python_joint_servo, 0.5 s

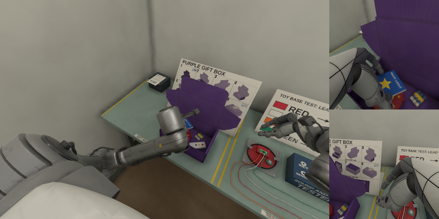R joints 38 47 -43 135 31 -77 95, 573 -80 239, 6 57 -82, 99 -11 0, 10, tips 15 32 135, 16 69 135, 7 47 80, -10 44 71. L joints 12 26 -35 132 -9 -105 101, 534 210 118, 33 -31 -89, -61 -79 4, 33, tips 14 -17 126, 17 -82 126, 7 -49 68, -11 -47 60. Torso joints 759. Base. Head 33 46. Camera 122 44 659, 58 38 -72, 54 -84 0
right.servo_j([0.656, 0.812, -0.753, 2.362, 0.547, -1.338, 1.656])
right.gripper.move(0.010)
right.move_thumb(0.015, 0.032, 0.135)
right.move_index(0.016, 0.069, 0.135)
right.move_middle(0.007, 0.047, 0.080)
right.move_ring(-0.010, 0.044, 0.071)
left.servo_j([0.218, 0.459, -0.612, 2.305, -0.154, -1.827, 1.759])
left.gripper.move(0.033)
left.move_thumb(0.014, -0.017, 0.126)
left.move_index(0.017, -0.082, 0.126)
left.move_middle(0.007, -0.049, 0.068)
left.move_ring(-0.011, -0.047, 0.060)
torso.move(0.759)
base.move(0.000, 0.000, 0.000)
head.move(0.575, 0.796)

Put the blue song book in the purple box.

right.servo_j([0.657, 0.812, -0.753, 2.363, 0.547, -1.338, 1.657])
right.gripper.move(0.011)
right.move_thumb(0.015, 0.031, 0.135)
right.move_index(0.016, 0.070, 0.136)
right.move_middle(0.006, 0.047, 0.079)
right.move_ring(-0.010, 0.043, 0.071)
left.servo_j([0.247, 0.334, -0.799, 2.099, -0.296, -1.704, 1.836])
left.gripper.move(0.017)
left.move_thumb(0.014, -0.027, 0.124)
left.move_index(0.018, -0.073, 0.123)
left.move_middle(0.007, -0.048, 0.068)
